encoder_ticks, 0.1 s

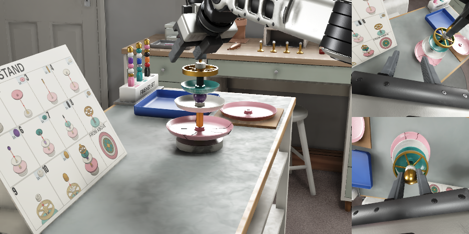R joints 109 14 -96 53 -74 100 -159, 556 -106 239, 0 0 -100, -32 95 0, 27. L joints 111 46 -98 97 -77 45 3, 557 89 271, 50 -58 -64, -75 -66 0, 48. Torso joints 343. Base. Camera 352 1195 484, 19 -94 -30, -98 -20 0
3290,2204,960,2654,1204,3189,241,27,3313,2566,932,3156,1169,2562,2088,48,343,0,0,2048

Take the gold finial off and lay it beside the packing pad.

3297,2198,962,2643,1206,3198,238,22,3313,2566,931,3156,1169,2562,2088,48,343,0,0,2048
